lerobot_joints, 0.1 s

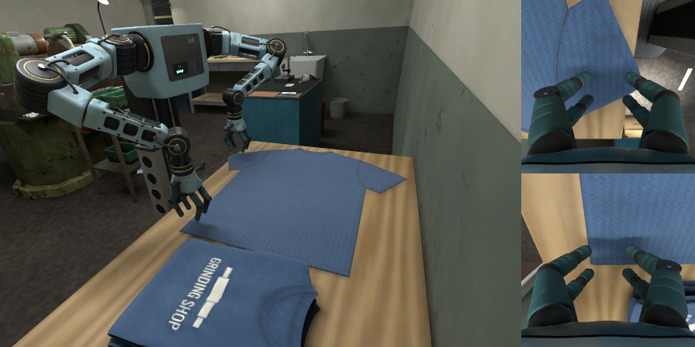R joints 69 79 -106 116 67 -59 40, 344 -342 61, 0 0 -100, 100 7 0, 41, tips 19 -29 131, 19 29 131, -19 29 131, -19 -29 131. L joints 79 38 -130 135 -132 66 -67, 222 124 61, 0 0 -100, -100 -6 0, 43, tips 19 29 131, 19 -29 131, -19 -29 131, -19 29 131. Torso joints 795. Base. Camera 858 -833 536, -43 77 -47, 89 46 -6
{"right_j1.pos": 68.8, "right_j2.pos": 79.2, "right_j3.pos": -106.4, "right_j4.pos": 116.2, "right_j5.pos": 67.5, "right_j6.pos": -58.9, "right_j7.pos": 40.0, "right_grip.pos": 37, "right_thumb_x.pos": 18.6, "right_thumb_y.pos": -28.7, "right_thumb_z.pos": 131.1, "right_index_x.pos": 18.6, "right_index_y.pos": 28.8, "right_index_z.pos": 131.3, "right_middle_x.pos": -18.6, "right_middle_y.pos": 28.8, "right_middle_z.pos": 131.2, "right_ring_x.pos": -18.6, "right_ring_y.pos": -28.8, "right_ring_z.pos": 131.2, "left_j1.pos": 79.2, "left_j2.pos": 37.5, "left_j3.pos": -130.0, "left_j4.pos": 135.0, "left_j5.pos": -131.9, "left_j6.pos": 66.3, "left_j7.pos": -66.6, "left_grip.pos": 38, "left_thumb_x.pos": 18.6, "left_thumb_y.pos": 29.4, "left_thumb_z.pos": 131.4, "left_index_x.pos": 18.6, "left_index_y.pos": -29.4, "left_index_z.pos": 131.2, "left_middle_x.pos": -18.6, "left_middle_y.pos": -29.4, "left_middle_z.pos": 131.2, "left_ring_x.pos": -18.6, "left_ring_y.pos": 29.3, "left_ring_z.pos": 131.3, "t1.pos": 794.9, "forward.pos": 0.0, "left.pos": 0.0, "turn_left.pos": 0.0}

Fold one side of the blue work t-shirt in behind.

{"right_j1.pos": 68.5, "right_j2.pos": 79.0, "right_j3.pos": -106.6, "right_j4.pos": 115.8, "right_j5.pos": 67.3, "right_j6.pos": -58.5, "right_j7.pos": 40.1, "right_grip.pos": 37, "right_thumb_x.pos": 18.6, "right_thumb_y.pos": -29.4, "right_thumb_z.pos": 131.2, "right_index_x.pos": 18.6, "right_index_y.pos": 28.5, "right_index_z.pos": 130.9, "right_middle_x.pos": -18.6, "right_middle_y.pos": 28.5, "right_middle_z.pos": 130.9, "right_ring_x.pos": -18.6, "right_ring_y.pos": -28.5, "right_ring_z.pos": 130.9, "left_j1.pos": 79.0, "left_j2.pos": 37.2, "left_j3.pos": -130.2, "left_j4.pos": 134.6, "left_j5.pos": -132.1, "left_j6.pos": 66.0, "left_j7.pos": -66.4, "left_grip.pos": 38, "left_thumb_x.pos": 18.6, "left_thumb_y.pos": 28.4, "left_thumb_z.pos": 130.9, "left_index_x.pos": 18.6, "left_index_y.pos": -29.4, "left_index_z.pos": 131.0, "left_middle_x.pos": -18.6, "left_middle_y.pos": -29.4, "left_middle_z.pos": 131.0, "left_ring_x.pos": -18.6, "left_ring_y.pos": 29.4, "left_ring_z.pos": 131.0, "t1.pos": 794.9, "forward.pos": 0.0, "left.pos": 0.0, "turn_left.pos": 0.0}
